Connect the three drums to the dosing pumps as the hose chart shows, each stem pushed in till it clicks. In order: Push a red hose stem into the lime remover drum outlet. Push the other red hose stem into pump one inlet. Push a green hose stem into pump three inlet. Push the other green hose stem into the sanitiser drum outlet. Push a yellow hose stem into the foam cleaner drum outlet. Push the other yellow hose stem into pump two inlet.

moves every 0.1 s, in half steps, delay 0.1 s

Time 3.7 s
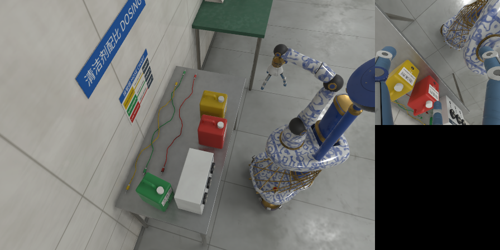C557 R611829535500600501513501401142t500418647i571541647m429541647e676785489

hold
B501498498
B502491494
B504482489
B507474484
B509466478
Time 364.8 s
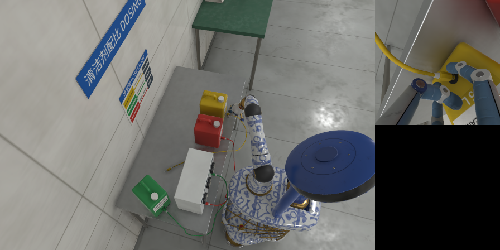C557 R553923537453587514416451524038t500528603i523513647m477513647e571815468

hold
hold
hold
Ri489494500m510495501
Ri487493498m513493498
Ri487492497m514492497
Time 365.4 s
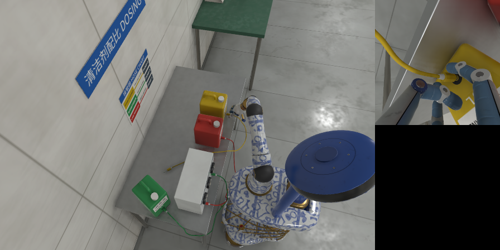C557 R554924537452587514417450525036t500528603i521512647m478512647e574815468

Ri485492494m515491494
Ri485492494m516492493
Ri485494494m516493493
Ri483495492m518494491
Ri484496492m517496491
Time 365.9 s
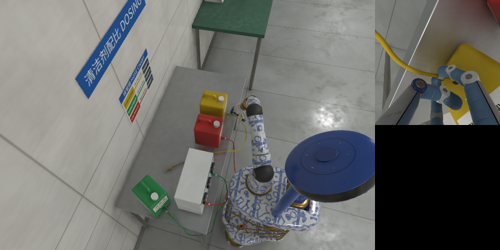C557 R554924537452587514417450525017t500528603i510503646m490503646e573815468

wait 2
R493496501
R484494505
R476492508
R471494508
R475496505t500500499
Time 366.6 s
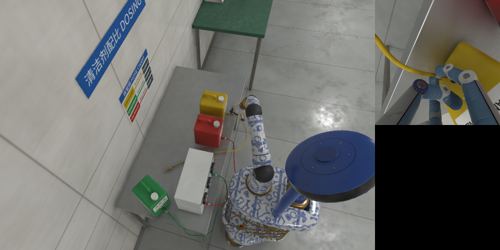C557 R553923537452587514417450525016t500528603i509497644m490497644e572815468

R482498504i485505495m516505494
Ri486507496m515507495
Rt500500501i486508497m515508496
R487500503
R494500499i487508497m514508496
R496500498
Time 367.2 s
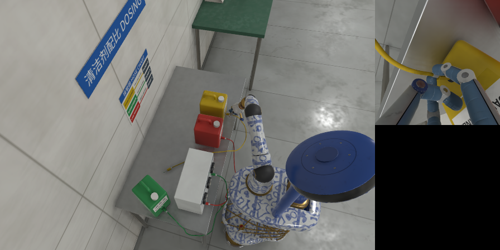C557 R551922538453587514417451525018t500528603i509493643m490494643e571815468

R475500505
R453500512
R451498513
hold
hold
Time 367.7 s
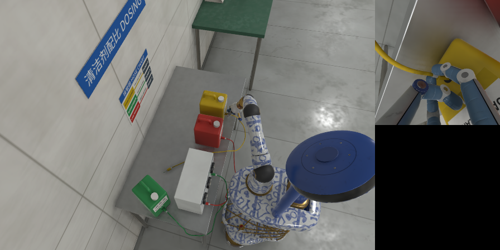C557 R548922539453587514417451525019t500528603i510492642m490493643e569816468

hold
hold
R496500498
R505500496
R512502495
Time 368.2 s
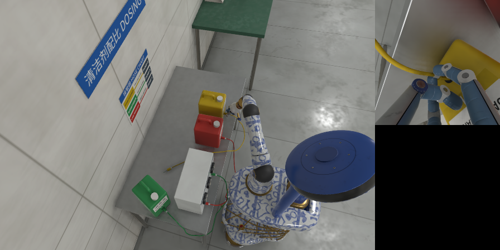C557 R547923539452587514417450525017t500528603i509496644m489497644e569816468

R516502495e518496500
Rt500500498i487501494m515501493
Ri487497493m516497492
R504498497i486495492m516495491
hold
Rt500500501i505504499m496503499
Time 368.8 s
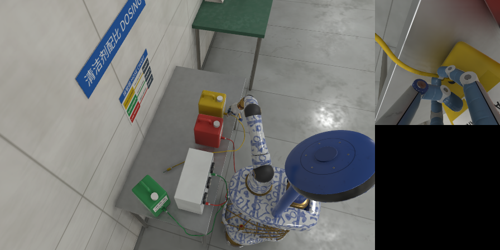C557 R549923538452587514417450525017t500528601i509503646m489504646e571815468

Ri509505499m491505499
Ri509505499m491505499
Rt500500501i509505499m491505499
Ri512508501m488508501
Rt500500499i511508501
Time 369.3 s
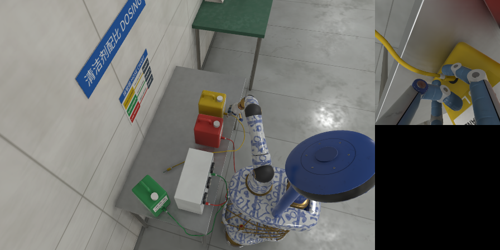C557 R550923538452587514417450525030t500528602i517508645m481509645e572815468

Rt500500498i508506502m494506502
Rm498503501
hold
Rt500500501
R500500500
Rt500500502
Rt500500501
R503496499
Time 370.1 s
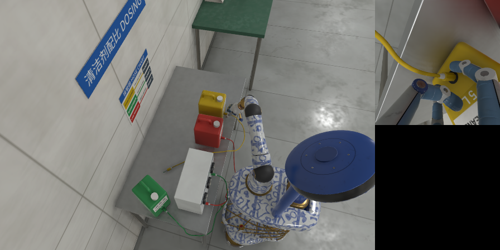C557 R550923538452587514417450525046t500528602i528516646m472516646e571815468

R515480492502498501500
R528458485501496503500
R538428474503494504500
R539404468502494505500
R524386463501490507500
